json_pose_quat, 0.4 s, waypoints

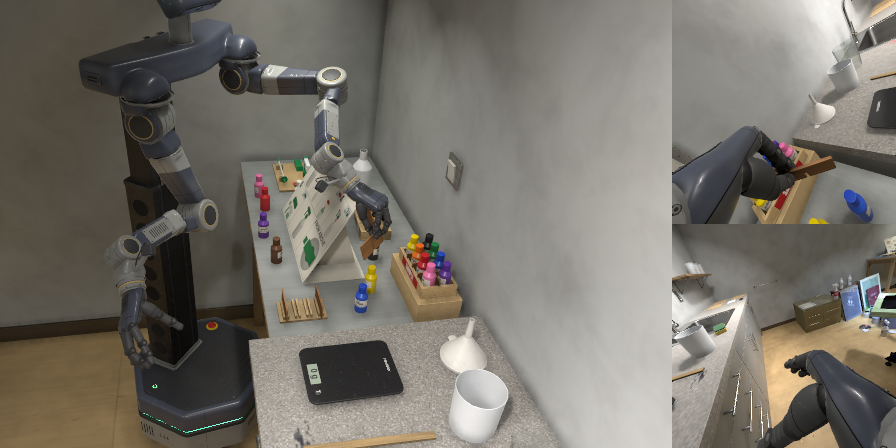R 359 -561 140, 76 7 -64, 9 -100 0, 96, tips 15 -12 123, 21 106 124, 4 106 125, -13 107 122, -28 104 102. L 658 -47 232, 28 -4 -96, -96 4 -28, 0, tips 14 -38 125, 24 -51 126, 6 -55 125, -10 -43 57, -21 -41 52. Base. Camera 1037 -1272 1067, -32 78 -54, 91 41 6
{"right": {"position": [0.359, -0.561, 0.140], "rotation": [0.019, -0.905, -0.041, -0.423], "gripper": 0.096, "thumb": [0.015, -0.012, 0.123], "index": [0.021, 0.106, 0.124], "middle": [0.004, 0.106, 0.125], "ring": [-0.013, 0.107, 0.122], "little": [-0.028, 0.104, 0.102]}, "left": {"position": [0.658, -0.047, 0.232], "rotation": [0.087, -0.682, 0.718, -0.112], "gripper": 0.000, "thumb": [0.014, -0.038, 0.125], "index": [0.024, -0.051, 0.126], "middle": [0.006, -0.055, 0.125], "ring": [-0.010, -0.043, 0.057], "little": [-0.021, -0.041, 0.052]}, "base": [0.000, 0.000, 0.000]}

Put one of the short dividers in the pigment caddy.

{"right": {"position": [0.358, -0.560, 0.141]}, "left": {"position": [0.651, 0.097, 0.228], "rotation": [0.093, -0.581, 0.807, -0.049], "thumb": [0.018, -0.048, 0.122], "index": [0.023, -0.050, 0.125], "middle": [0.006, -0.052, 0.124], "little": [-0.021, -0.040, 0.053]}}
